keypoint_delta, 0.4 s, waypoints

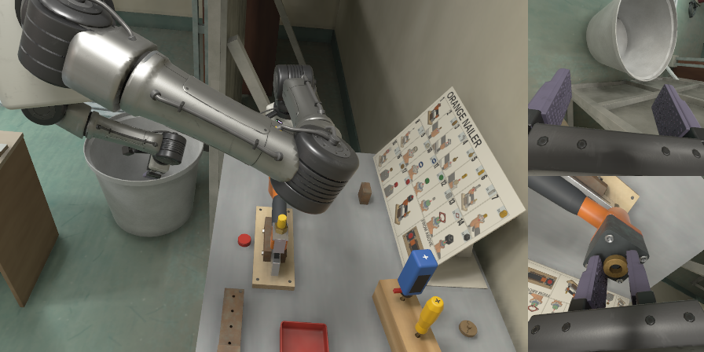R 97 636 797, 0 100 0, -69 0 72, 26. L -271 902 1032, -44 72 54, 12 -54 83, 94. Base. Camera 891, 5 67 74, 100 -8 0

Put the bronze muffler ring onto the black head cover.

R500504500508500492493500508 B500500500
